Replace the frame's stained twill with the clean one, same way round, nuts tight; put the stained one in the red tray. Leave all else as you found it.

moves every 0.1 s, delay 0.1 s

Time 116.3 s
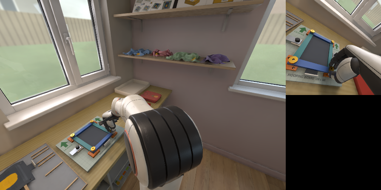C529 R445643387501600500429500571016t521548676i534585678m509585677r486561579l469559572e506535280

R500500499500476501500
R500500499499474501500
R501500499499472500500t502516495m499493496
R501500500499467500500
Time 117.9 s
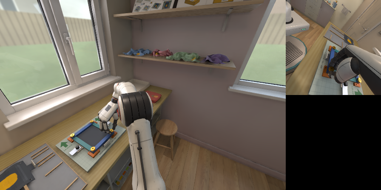C529 R445642387500600500433500425016t521547676i534585678m508584676r486561579l469559572e493549321

hold
hold
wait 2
R501493500500505500500
R501488501500510500500
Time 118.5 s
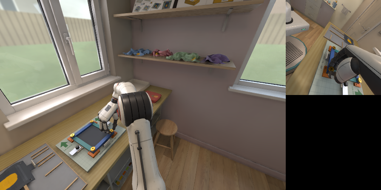C529 R444642387500600500433500425016t522547676i534585678m508584676r486561579l469559572e493549321

R503491504500513500500t502512497
R504497506500516500500t502514496i498491497m500496498
R506500508500518500500t502516496i498490497m500495498
R506499508501518501500t502517495
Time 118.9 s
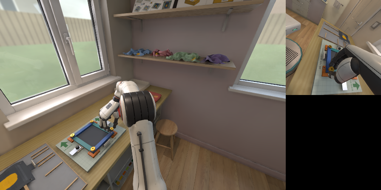C529 R445639389500600499420500440016t522547676i534585678m508584676r486561579l469559572e495547319

R505499507501517501500t502516495
R505500507501517500500
R505500508501517500500
R505499508501518500500
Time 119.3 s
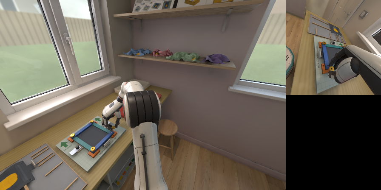C529 R448639393500600499406500466016t522548676i534586678m508584676r486561579l469559572e499544314

R506500507501518500500
R505500507501517500500
R505500507501517501500
R505499508501517501500
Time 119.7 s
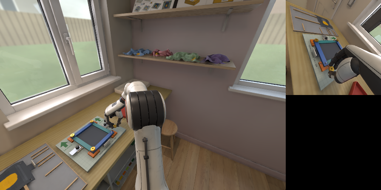C529 R449640397500600499401500489016t522548676i534586678m508584676r486561579l469559572e501543311

R506500507501517500500
R505503506501517499500
R503513504501515500500
R501522501502513500500
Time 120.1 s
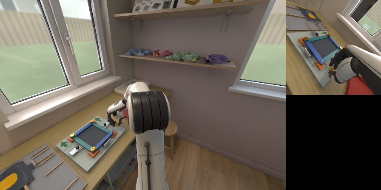C529 R452641401500600499402500519016t522548676i534586678m508584676r486561579l469559572e502541306

R501523500501509500500
R500517499501504500500
R500510499
hold
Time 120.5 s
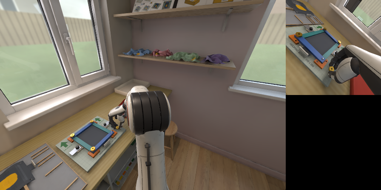C529 R452650401499600499405500530016t522548676i534585678m508584676r486561579l469559572e502541306

hold
Rt500508498i499494498m500497499
Rt500499500i500499500m500499500
Ri500501500m500501500
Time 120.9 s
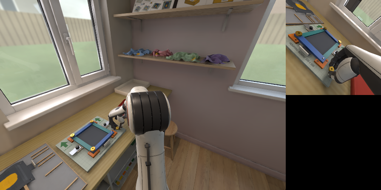C529 R452650401499600500405499530017t521547676i534585678m508585677r486561579l469559572e502541306

Rt500499500i500502500m500502500
Rt500499500i500503500m500503500
Rt500497500i500503500m500503500
Rt500494500i500506500m500506500r500498505l501498504
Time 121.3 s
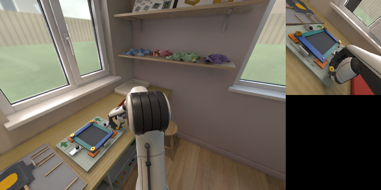C529 R452650401499600500404500530021t521546676i534588678m508588677r486561579l469559572e502541306

Rt500494500i500506500m500505501l500498505
Rt500494500i500506500m501502501r500498510l501497505
Rm501500501r500498507l501499506
Rt501496501r500500505l500500505
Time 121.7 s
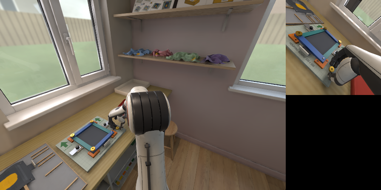C529 R452650401500600500404500529031t521540676i534593678m509592678r486558587l469556578e502541306

Rt501499501r500499505l500500506
Rt501506499i500497499m500497499r500500502l501500502
Rt501513497i499493498m499495498r500500497l501500498
R500493499500503500500t501516496i499492498m499494497
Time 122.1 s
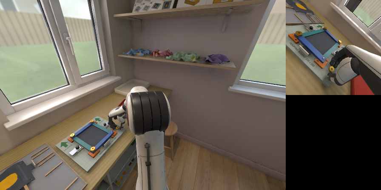C529 R452650401500600500404500529024t522545675i533591677m509589677r486558591l470556583e502541306

R500478499500507500500t501510498m500496499r500500496l501501496
R499466500501510500500t499490503i501503502m501505502r500500503l500500503
R497461500501513500500t499488503i501504502m501506502r500500503l500500502
R492470501500516500500t499488503i501504502m500506502
